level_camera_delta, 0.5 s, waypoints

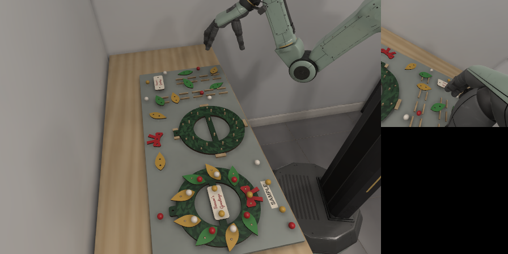R 123 509 938, 0 100 0, -99 0 10, 115, tips 19 -13 148, 27 125 149, 5 126 150, -16 126 145. Base. Camera 1636, -2 72 69, 100 3 0

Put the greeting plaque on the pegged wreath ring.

R500500500 B500500397
